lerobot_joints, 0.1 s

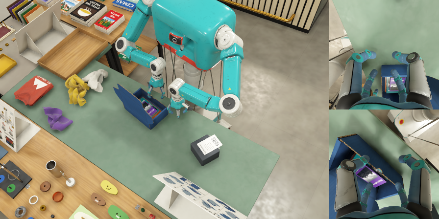R joints 47 15 -72 111 36 -102 0, 310 -18 95, 21 -1 -98, -3 100 -1, 85, tips 0 -50 123, 49 0 123, 0 49 124, -49 0 123. L joints 54 52 -72 125 63 -86 -51, 335 195 130, 4 0 -100, 69 73 3, 51, tips 0 32 123, 32 0 123, 0 -32 123, -32 0 123. Torso joints 545. Base. Camera 951 882 1501, -35 -45 -82, -71 70 -8
{"right_j1.pos": 46.6, "right_j2.pos": 15.0, "right_j3.pos": -72.4, "right_j4.pos": 110.6, "right_j5.pos": 36.4, "right_j6.pos": -102.1, "right_j7.pos": 0.4, "right_grip.pos": 68, "right_thumb_x.pos": 0.0, "right_thumb_y.pos": -49.6, "right_thumb_z.pos": 123.3, "right_index_x.pos": 49.3, "right_index_y.pos": 0.0, "right_index_z.pos": 123.0, "right_middle_x.pos": 0.0, "right_middle_y.pos": 49.3, "right_middle_z.pos": 123.6, "right_ring_x.pos": -49.1, "right_ring_y.pos": 0.0, "right_ring_z.pos": 123.1, "left_j1.pos": 53.6, "left_j2.pos": 52.0, "left_j3.pos": -71.8, "left_j4.pos": 124.8, "left_j5.pos": 62.9, "left_j6.pos": -85.6, "left_j7.pos": -50.9, "left_grip.pos": 40, "left_thumb_x.pos": 0.0, "left_thumb_y.pos": 32.3, "left_thumb_z.pos": 123.3, "left_index_x.pos": 31.8, "left_index_y.pos": 0.0, "left_index_z.pos": 123.2, "left_middle_x.pos": 0.0, "left_middle_y.pos": -32.0, "left_middle_z.pos": 123.3, "left_ring_x.pos": -32.0, "left_ring_y.pos": 0.0, "left_ring_z.pos": 123.4, "t1.pos": 544.5, "forward.pos": 0.0, "left.pos": 0.0, "turn_left.pos": 0.0}

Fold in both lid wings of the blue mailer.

{"right_j1.pos": 49.0, "right_j2.pos": 15.4, "right_j3.pos": -70.5, "right_j4.pos": 111.8, "right_j5.pos": 40.3, "right_j6.pos": -104.1, "right_j7.pos": 4.4, "right_grip.pos": 65, "right_thumb_x.pos": 0.0, "right_thumb_y.pos": -46.6, "right_thumb_z.pos": 123.3, "right_index_x.pos": 45.2, "right_index_y.pos": 0.0, "right_index_z.pos": 123.0, "right_middle_x.pos": 0.0, "right_middle_y.pos": 46.3, "right_middle_z.pos": 123.6, "right_ring_x.pos": -45.1, "right_ring_y.pos": 0.0, "right_ring_z.pos": 123.1, "left_j1.pos": 52.7, "left_j2.pos": 54.6, "left_j3.pos": -69.2, "left_j4.pos": 124.4, "left_j5.pos": 64.8, "left_j6.pos": -81.3, "left_j7.pos": -53.8, "left_grip.pos": 40, "left_thumb_x.pos": 0.0, "left_thumb_y.pos": 32.5, "left_thumb_z.pos": 123.4, "left_index_x.pos": 32.1, "left_index_y.pos": 0.0, "left_index_z.pos": 123.3, "left_middle_x.pos": 0.0, "left_middle_y.pos": -31.6, "left_middle_z.pos": 123.4, "left_ring_x.pos": -31.7, "left_ring_y.pos": 0.0, "left_ring_z.pos": 123.5, "t1.pos": 543.6, "forward.pos": 0.0, "left.pos": 0.0, "turn_left.pos": 0.0}
